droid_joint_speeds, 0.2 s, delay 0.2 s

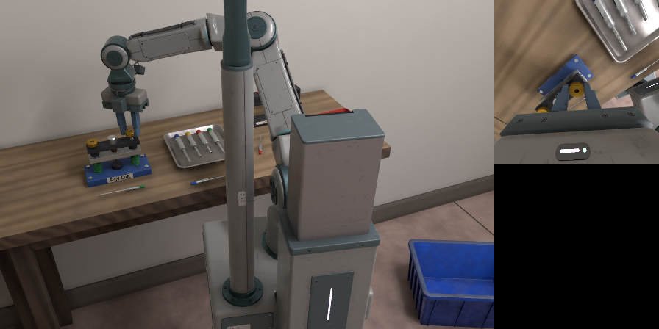R joints -2 47 76 92 -46 79 -73, 407 389 128, 0 0 -100, -40 -92 1, 29. Torso joints 349. Base. Camera -820 242 808, 82 -12 -56, -15 -99 -1

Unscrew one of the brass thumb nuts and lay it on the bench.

[0.02, -0.03, 0.03, -0.04, 0.04, 0.05, -0.03, 1.00, 0.000, 0.000, 0.000, 0.00]
